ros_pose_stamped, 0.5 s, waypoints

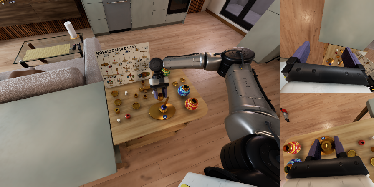R 372 -342 233, -62 34 -71, 48 88 1, 39. L 420 310 445, 0 0 -100, 93 -36 0, 94. Base. Camera 212 -46 749, 40 -36 -84, -66 -75 0
right_pose: {position: {x: 0.3716, y: -0.3420, z: 0.2331}, orientation: {x: -0.228, y: -0.896, z: -0.098, w: 0.369}}
right_gripper: {position: 0.0386}
left_pose: {position: {x: 0.4201, y: 0.3103, z: 0.4447}, orientation: {x: 0.825, y: 0.565, z: 0.000, w: 0.001}}
left_gripper: {position: 0.0940}
base: {forward: 0.0000, left: 0.0000, turn_left: 0.000}

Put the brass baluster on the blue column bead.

right_pose: {position: {x: 0.3691, y: -0.4066, z: 0.2487}, orientation: {x: -0.311, y: -0.870, z: -0.129, w: 0.360}}
right_gripper: {position: 0.0001}
left_pose: {position: {x: 0.4202, y: 0.3103, z: 0.4447}, orientation: {x: 0.825, y: 0.565, z: 0.000, w: 0.001}}
base: {forward: 0.0000, left: 0.0001, turn_left: 0.000}
